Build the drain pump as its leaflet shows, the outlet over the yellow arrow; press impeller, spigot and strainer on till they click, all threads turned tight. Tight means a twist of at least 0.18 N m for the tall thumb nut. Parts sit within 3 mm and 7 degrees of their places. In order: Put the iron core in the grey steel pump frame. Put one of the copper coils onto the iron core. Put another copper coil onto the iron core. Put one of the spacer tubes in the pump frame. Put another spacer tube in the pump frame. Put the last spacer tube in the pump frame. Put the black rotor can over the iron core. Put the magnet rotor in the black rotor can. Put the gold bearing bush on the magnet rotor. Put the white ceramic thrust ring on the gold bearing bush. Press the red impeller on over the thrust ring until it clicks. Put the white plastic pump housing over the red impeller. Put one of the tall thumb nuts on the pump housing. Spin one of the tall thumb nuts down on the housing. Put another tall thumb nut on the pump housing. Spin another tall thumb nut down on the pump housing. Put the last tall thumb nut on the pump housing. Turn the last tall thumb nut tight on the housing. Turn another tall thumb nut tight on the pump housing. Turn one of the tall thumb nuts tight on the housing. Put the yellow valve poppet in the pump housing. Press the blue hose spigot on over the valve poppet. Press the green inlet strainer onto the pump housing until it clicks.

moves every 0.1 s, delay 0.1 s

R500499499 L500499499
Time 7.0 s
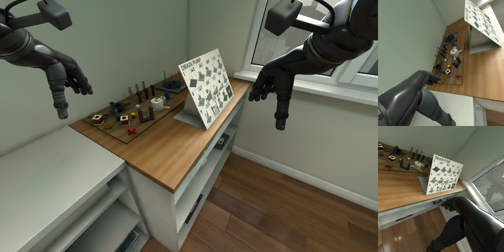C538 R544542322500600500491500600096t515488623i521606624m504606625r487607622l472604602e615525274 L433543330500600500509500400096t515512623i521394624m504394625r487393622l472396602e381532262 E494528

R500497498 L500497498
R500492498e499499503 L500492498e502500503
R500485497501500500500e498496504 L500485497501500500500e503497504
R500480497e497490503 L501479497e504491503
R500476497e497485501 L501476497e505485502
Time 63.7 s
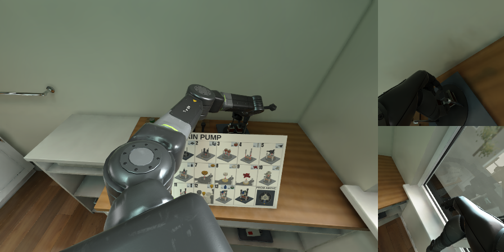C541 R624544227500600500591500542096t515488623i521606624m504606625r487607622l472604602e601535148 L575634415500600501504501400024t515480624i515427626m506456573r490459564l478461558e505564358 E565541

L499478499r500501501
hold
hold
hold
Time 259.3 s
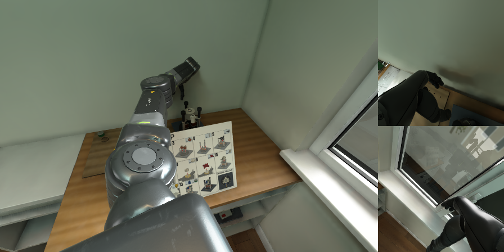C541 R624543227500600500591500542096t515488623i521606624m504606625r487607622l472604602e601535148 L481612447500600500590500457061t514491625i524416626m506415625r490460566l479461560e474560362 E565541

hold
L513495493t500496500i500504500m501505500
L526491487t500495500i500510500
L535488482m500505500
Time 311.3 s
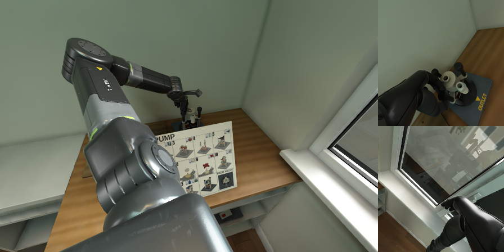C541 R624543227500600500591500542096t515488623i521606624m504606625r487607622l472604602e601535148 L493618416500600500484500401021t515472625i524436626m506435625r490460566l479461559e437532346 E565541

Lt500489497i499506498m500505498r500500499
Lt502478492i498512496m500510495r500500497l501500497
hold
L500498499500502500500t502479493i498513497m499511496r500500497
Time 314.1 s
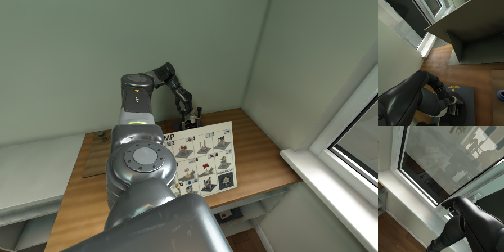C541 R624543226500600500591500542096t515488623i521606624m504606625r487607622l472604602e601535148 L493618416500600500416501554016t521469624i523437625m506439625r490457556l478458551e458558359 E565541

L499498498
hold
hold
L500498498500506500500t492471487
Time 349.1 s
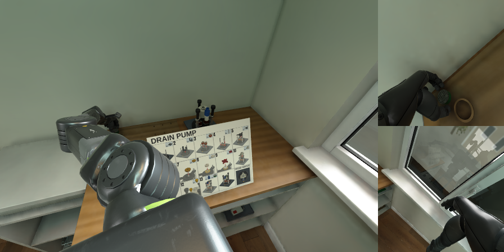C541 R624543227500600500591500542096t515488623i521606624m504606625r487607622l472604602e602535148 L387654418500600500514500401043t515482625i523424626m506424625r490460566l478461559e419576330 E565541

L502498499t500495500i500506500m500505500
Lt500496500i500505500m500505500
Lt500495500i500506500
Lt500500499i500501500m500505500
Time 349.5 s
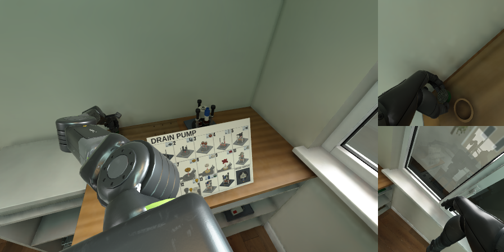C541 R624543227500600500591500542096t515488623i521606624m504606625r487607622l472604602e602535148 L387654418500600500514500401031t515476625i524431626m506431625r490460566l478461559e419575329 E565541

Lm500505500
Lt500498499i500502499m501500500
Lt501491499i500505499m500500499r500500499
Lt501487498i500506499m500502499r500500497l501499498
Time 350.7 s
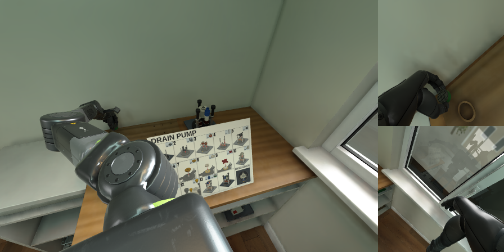C541 R624543227500600500591500542096t515488623i521606624m504606625r487607622l472604602e602535148 L390644418500600500512500401028t515475624i524432625m506432625r490460560l479459554e415570326 E565541

L552478505500513500500t502488497m500505498
L555483506500514500500t502486497i499508498r500499498l500499498
L556485506500514500500t502487497
L556485505500514499500r500499499
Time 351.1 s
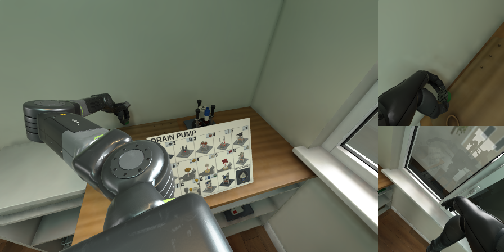C541 R624543227500600500591500542096t515488623i521606624m504606625r487607622l472604602e602535148 L409636421499600501495501400027t515475624i524432626m506433625r490459557l478458552e412559324 E565541

L556484504500514499500r500498499
L555484504500514499500
L556484505501515500500e509487513
L556484506501515500500
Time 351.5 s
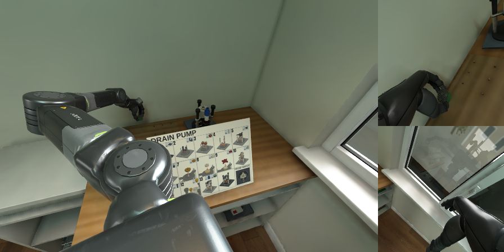C541 R624543227500600500591500542096t515488623i521606624m504606625r487607622l472604602e602535148 L433630423500600501473501404027t515475624i524432625m506433625r490457556l478458551e415553328 E565541

L556485505500514500500
L556485505500514499500
L555484505500514499500
L554484505500514500500
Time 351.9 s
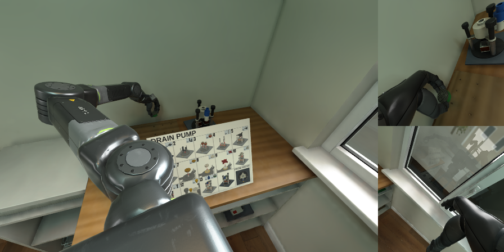C541 R624544227500600500591500542096t515488623i521606624m504606625r487607622l472604602e601536148 L455625425501600501455502411027t515475624i524432625m506433625r490457556l478458551e419552334 E565541

L555484505500514500500
L555485505501514500500
L555485505501514499500
L555484505500514499500
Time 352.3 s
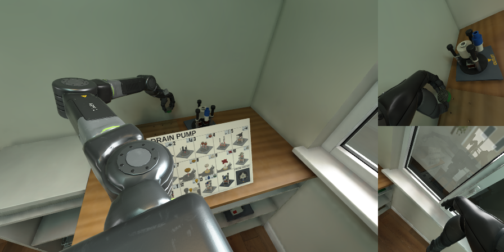C541 R624544227500600500591500542096t515488623i521606624m504606625r487607622l472604602e601536148 L476619427501600502439502421027t515475624i524432625m506433625r490457556l478458551e426552341 E565541

L555484505500514499500
L555484505500514500500
L555485504501514500500
L555484504501514500500
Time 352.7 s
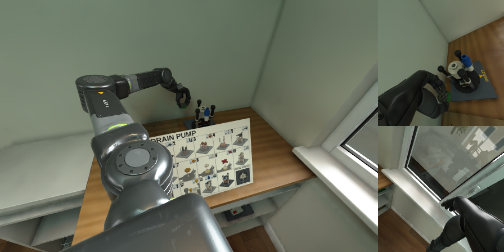C541 R624544227500600500591500542096t515488623i521606624m504606625r487607622l472604602e601536148 L498613429502600502425503434027t515475624i524432625m506433625r490457556l478458551e437554349 E565541

L555484505501514500500
L551488505500513500500
L545496504500512499500
L532506502500509499500
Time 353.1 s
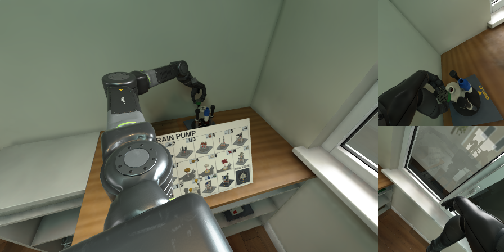C541 R624544227500600500591500542096t515488623i521606624m504606625r487607622l472604602e601536148 L518609432503600501414503449027t515475624i524432625m506433625r490457556l478458551e451555357 E565541

L516515500
L504516499
L499509499
hold
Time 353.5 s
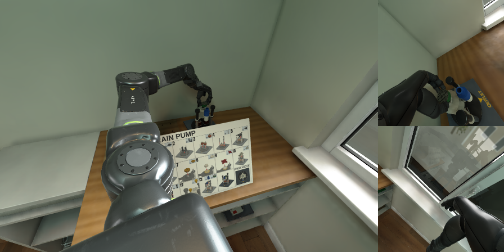C541 R624544227500600500591500542096t515488623i521606624m504606625r487607622l472604602e601535148 L522615432503600501412503453027t515475624i524432625m506433625r490457556l478458551e455556358 E565541

L499499498501500500500
L500498498
hold
L500498499
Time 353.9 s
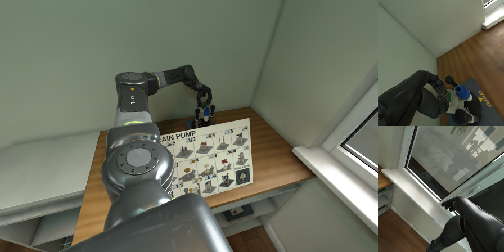C541 R624544227500600500591500542096t515488623i521606624m504606625r487607622l472604602e601536148 L522615432503600502412504453027t515475624i524432625m506433625r490457556l478458551e455556358 E565541

L498500499501500499500
L497502500502500499500
L497503499
L499504499
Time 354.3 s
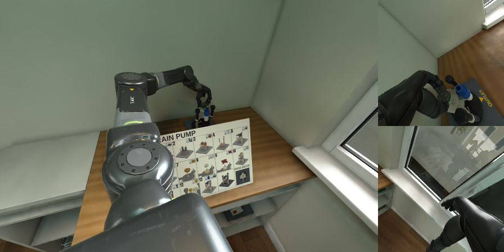C541 R624544227500600500591500542096t515488623i521606624m504606625r487607622l472604602e601536148 L521616432504600503412505453027t515475624i524432625m506433625r490457556l478458551e455556358 E565541

L500505499
L500505499
L500504499
L500504499
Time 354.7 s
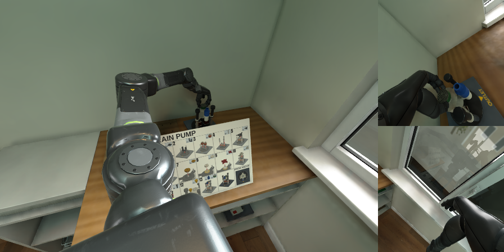C541 R624544227500600500591500542096t515488623i521606624m504606625r487607622l472604602e601536148 L521618432504600503412505453027t515475624i524432625m506433625r490457556l478458551e455556358 E565541

L500505499
L500498499
hold
hold
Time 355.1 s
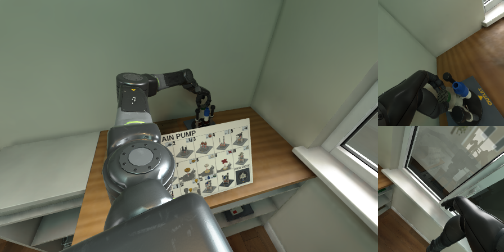C541 R624544227500600500591500542096t515488623i521606624m504606625r487607622l472604602e601535148 L521618432504600503412505453027t516475624i524432625m506433625r490457556l478458551e455556358 E565541

hold
hold
Lt502487497i498509498
L501496499
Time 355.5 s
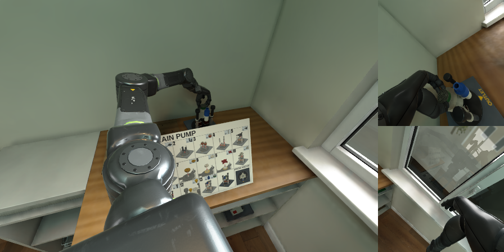C541 R624544227500600500591500542096t515488623i521606624m504606625r487607622l472604602e601536148 L521618432504600503412505453027t516475624i524432625m506433625r490457556l478458551e455556358 E565541

L500492499
L500491499
L500493498
hold
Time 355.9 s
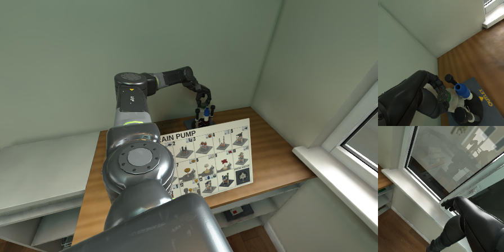C541 R624544227500600500591500542096t515488623i521606624m504606625r487607622l472604602e601536148 L521616432504600503412505453027t516475624i524432626m506433625r490457556l478458551e454556358 E565541

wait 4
L499499499
hold
L499499498
hold
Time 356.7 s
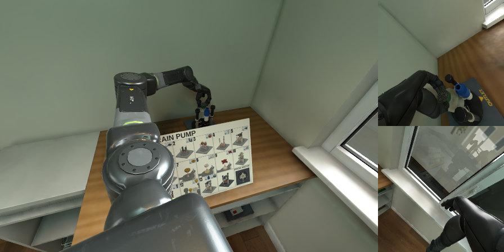C541 R624544227500600500591500542096t515488623i521606624m504606625r487607622l472604602e601536148 L521616432504600503412505453027t516475624i524432626m506433625r490457556l478458551e454556358 E565541

hold
L500499499
L500499499500500499500
L500500499500500498500
L500501500500500497500
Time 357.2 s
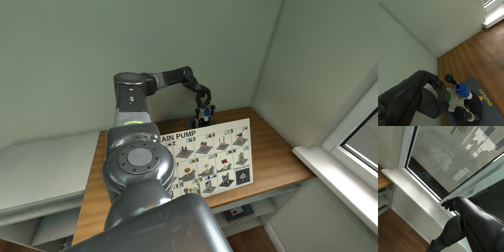C541 R624544227500600500591500542096t515488623i521606624m504606625r487607622l472604602e601536148 L521616432505600503412506453027t516475624i524432626m506433625r490457556l478458551e454556358 E565541

L500502499
L500503499
L500504498t500487497
L500504499
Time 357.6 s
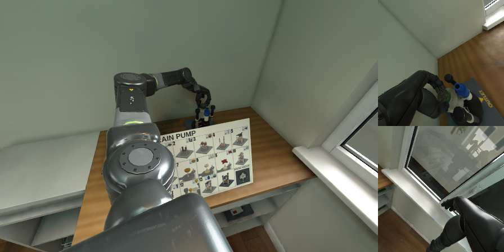C541 R624544227500600500591500542096t515488623i521606624m504606625r487607622l472604602e601536148 L521618432507600503412508453027t516475624i524432626m506433625r490457556l478458551e454556358 E565541

L500503499
L500503499
L500503499
L500503499
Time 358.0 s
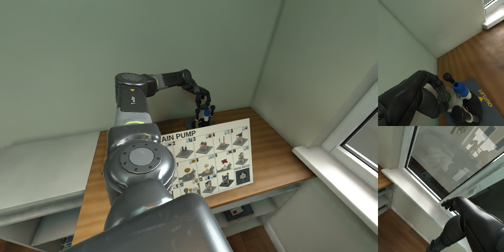C541 R624544227500600500591500542096t515488623i521606624m504606625r487607622l472604602e601536148 L521619432507600503412508453027t515475624i524432626m506433625r490457556l478458551e454556358 E565541

hold
L500499499
hold
hold
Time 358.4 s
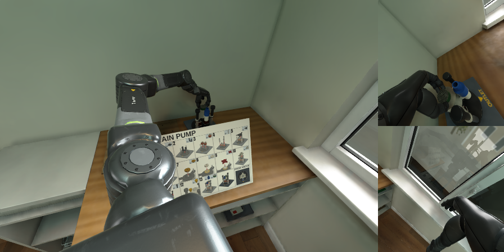C541 R624544227500600500591500542096t515488623i521606624m504606625r487607622l472604602e601536148 L521620432507600503412508453027t515475624i524432626m506433625r490457556l478458551e455556358 E565541

L500499499
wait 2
Lt503484496i498510497m500506498
L500501499t503475492i498515495m500510496r500500501
L500503499t504472491i498516495m500512495
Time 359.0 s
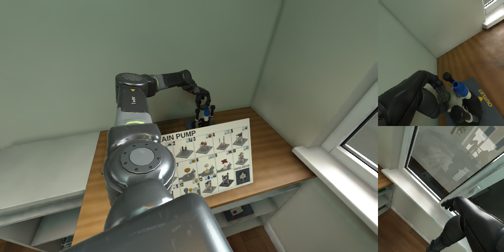C541 R624544227500600500591500542096t515488623i521606624m504606625r487607622l472604602e601535148 L521620432507600503412508453027t515475624i524432625m506433625r490457556l478458551e454556358 E565541

L500505499i498516495
L501508499r499500499
L501510499
L501511499
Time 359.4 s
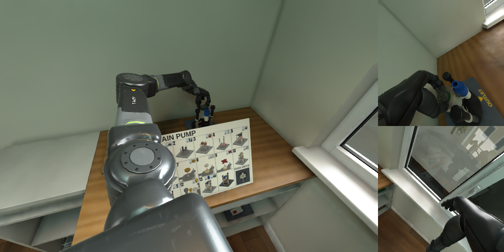C541 R624544227500600500591500542096t515488623i521606624m504606625r487607622l472604602e601536149 L521621433508600504412508452023t516472624i524434625m507434624r490457556l478458551e455557359 E565541

L501513499i497516495m499512496
Lt503474491i498515496
L501512499
L501507500
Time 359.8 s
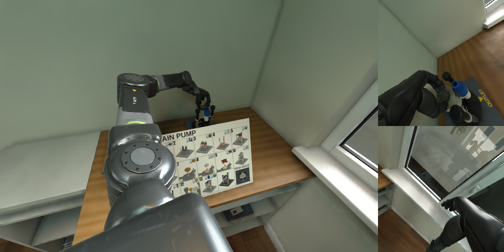C541 R624544227500600500591500542096t515488623i521606624m504606625r487607622l472604602e601536149 L521621433508600504413509452024t515472623i525432626m506433625r489457556l478458551e456557360 E565541

L501502500
L501498500
L501495499
L501495499500500500500
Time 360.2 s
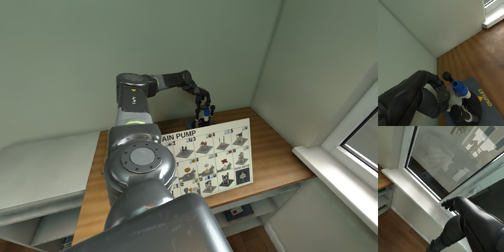C541 R624544227500600500591500542096t515488623i521606624m504606625r487607622l472604602e601535148 L521620432507600503412507453026t516473624i525432626m506433625r489457556l478458551e455556358 E565541

hold
hold
hold
hold
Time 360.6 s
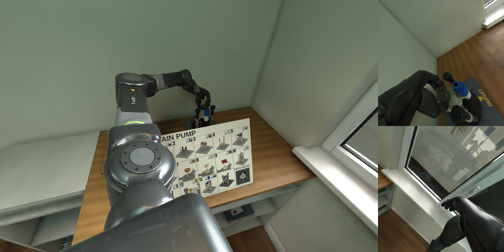C541 R624544227500600500591500542096t515488623i521606624m504606625r487607622l472604602e601535148 L521619432507600503412507453026t516473624i525432626m506433625r489457556l478458551e454556358 E565541

L501500499t502469488i497516495m500513495
L501502499t503467487i496517495m500514495
L501504499i496518494m500514494
L501505499
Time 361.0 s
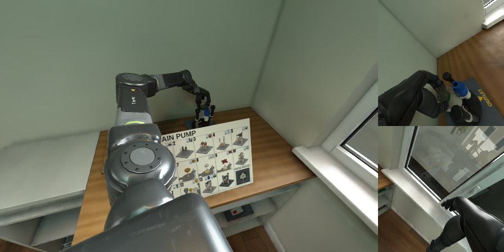C541 R624544227500600500591500542096t515488623i521606624m504606625r487607622l472604602e601536148 L521620432507600503412507453025t515473624i525432626m506433625r489457556l478458551e455556358 E565541

L501507499
L501510499
L501513499
L501517500
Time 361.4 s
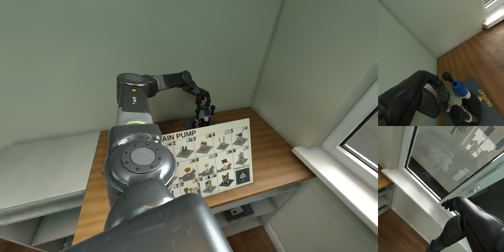C541 R624544227500600500591500542096t515488623i521606624m504606625r487607622l472604602e601536149 L521621433508600503413508452025t515473624i524432626m506433625r489457556l478458551e456557359 E565541

L501517500
L501516500
L501509500
L501502500
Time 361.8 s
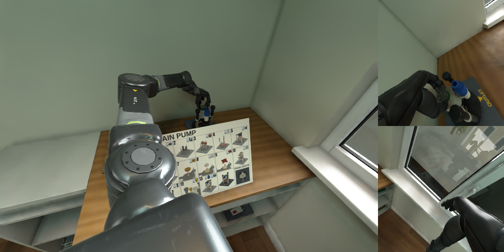C541 R624544227500600500591500542096t515488623i521606624m504606625r487607622l472604602e601536150 L521621433507600503413508452025t514472624i524432626m506432625r489457556l478458551e456557360 E565541

L501498500
L501495500
L501495499
hold
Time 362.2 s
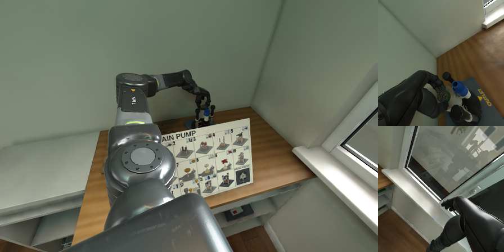C541 R624544227500600500591500542096t515488623i521606624m504606625r487607622l472604602e601535148 L521620432506600502412507453026t515473624i524432626m506433625r489457556l478458551e455557358 E565541

hold
hold
hold
L501500499t503464485i497520494m500516494
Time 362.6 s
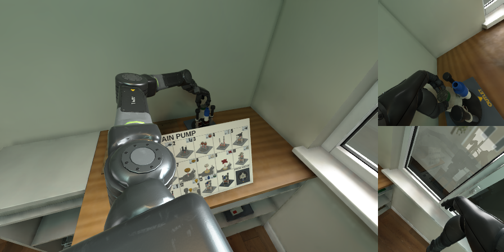C541 R624544227500600500591500542096t515488623i521606624m504606625r487607622l472604602e601535148 L521619432507600503412507453026t515473624i524432626m506433625r489457556l478458551e455556358 E565541

L501501499i497520493
L501504499t504464484m500517493
L501506499
L501507499
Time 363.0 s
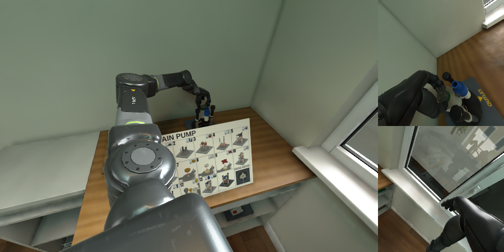C541 R624544227500600500591500542096t515488623i521606624m504606625r487607622l472604602e601536148 L521620432507600503412508452025t514473624i525433625m507433625r489457556l478458551e455557358 E565541

L501510499
L501515500
L501519500
L501520500
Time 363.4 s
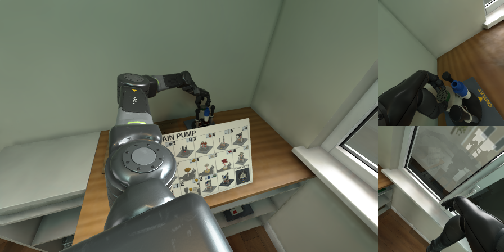C541 R624544227500600500591500542096t515488623i521606624m504606625r487607622l472604602e601536150 L521621434508600504413509452025t514472623i525432625m507432625r489457556l478458551e456557360 E565541

L501518500
L501511500
L501502500
L501498500
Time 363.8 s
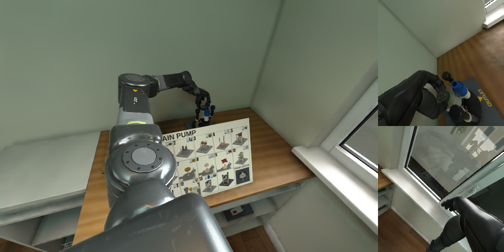C541 R624544227500600500591500542096t515488623i521606624m504606625r487607622l472604602e601536149 L521621433507600503412507452025t514472623i525432625m507432625r489457556l478458551e456557359 E565541

L501495500
L501495499
hold
hold
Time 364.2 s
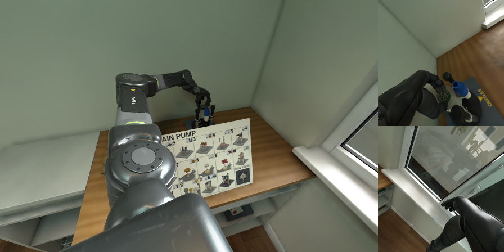C541 R624544227500600500591500542096t515488623i521606624m504606625r487607622l472604602e601535148 L521620432507600503412507453025t515473623i525433625m507433625r489457556l478458551e455557358 E565541

hold
L501498499
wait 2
L501500499t502481494i498510497m499509497
L501501499t501500500i500501500m500501500
Lt500501500i500499500m500499500
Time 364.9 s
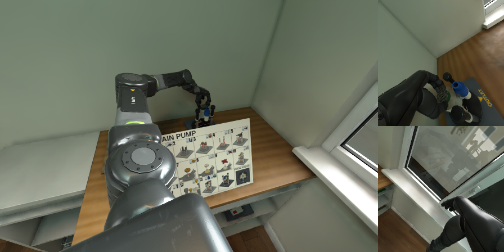C541 R624544227500600500591500542096t515488623i521606624m504606625r487607622l472604602e601536148 L521620432507600503412508453026t514474624i525432625m506433625r489457556l478458551e455557358 E565541

L500499499t500501500i500498500m501498500
L500494499t500500499i500497500m500497500
L500488499t500501500i500497500m500497500
L501486498498500504500t500508500i499493500m500492500r500502504l500501503
